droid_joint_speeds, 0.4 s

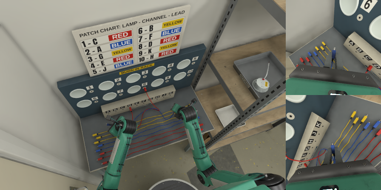R joints 17 -9 -8 110 -12 -97 53, 615 -158 911, 51 -2 -86, -66 -65 -38, 11. L joints 30 19 -31 105 -8 -108 60, 636 264 933, 45 46 -77, 65 -76 -7, 11. Torso joints 693. Base. Camera 211 208 2031, 45 -16 -88, -32 -95 1

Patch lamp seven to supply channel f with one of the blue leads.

[0.04, 0.07, -0.14, -0.05, 0.39, -0.02, -0.14, 1.00, 0.13, -0.02, -0.22, -0.01, 0.05, -0.03, -0.31, 1.00, 0.000, 0.000, 0.000, 0.000]
